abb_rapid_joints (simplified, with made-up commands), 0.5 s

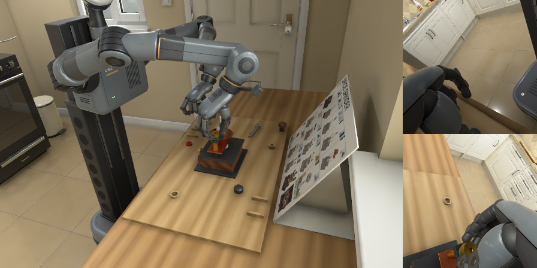R joints 115 27 -116 55 134 -110 165, 617 -131 155, -2 13 -99, -65 -76 -9, 20, tips 17 29 123, 25 64 125, 6 67 125, -14 43 57. L joints 65 86 -62 136 123 -59 -54, 380 118 51, 0 1 -100, 33 94 1, 30, tips 17 -15 108, 27 -78 109, 6 -44 74, -13 -40 66. Torso joints 584. Base. Camera 1004 -777 610, -48 71 -52, 85 53 -7
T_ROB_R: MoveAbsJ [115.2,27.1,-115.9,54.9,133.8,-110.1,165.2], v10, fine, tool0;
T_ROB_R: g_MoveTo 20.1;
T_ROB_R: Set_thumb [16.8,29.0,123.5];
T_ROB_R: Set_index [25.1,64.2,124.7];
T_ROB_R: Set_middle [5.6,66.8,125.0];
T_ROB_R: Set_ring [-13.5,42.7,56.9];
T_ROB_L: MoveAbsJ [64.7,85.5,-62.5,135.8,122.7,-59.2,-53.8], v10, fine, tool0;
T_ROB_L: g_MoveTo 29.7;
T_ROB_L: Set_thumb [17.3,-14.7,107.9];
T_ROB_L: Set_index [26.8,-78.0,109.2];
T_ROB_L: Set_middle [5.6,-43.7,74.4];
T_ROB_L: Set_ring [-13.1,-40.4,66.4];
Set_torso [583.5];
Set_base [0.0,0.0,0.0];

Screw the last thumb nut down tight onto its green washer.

T_ROB_R: MoveAbsJ [118.9,30.5,-117.4,65.6,128.8,-103.4,156.5], v100, fine, tool0;
T_ROB_R: g_MoveTo 22.1;
T_ROB_R: Set_thumb [16.8,27.8,124.2];
T_ROB_R: Set_index [25.1,66.0,125.2];
T_ROB_R: Set_middle [5.6,68.0,125.0];
T_ROB_R: Set_ring [-13.4,42.9,56.3];
T_ROB_L: MoveAbsJ [64.6,85.7,-62.5,135.9,122.7,-59.2,-54.0], v10, fine, tool0;
T_ROB_L: g_MoveTo 30.0;
T_ROB_L: Set_thumb [17.3,-14.2,108.4];
T_ROB_L: Set_index [26.5,-78.1,109.1];
T_ROB_L: Set_middle [5.6,-43.7,74.5];
T_ROB_L: Set_ring [-13.3,-40.3,66.2];
Set_base [0.1,0.0,0.0];
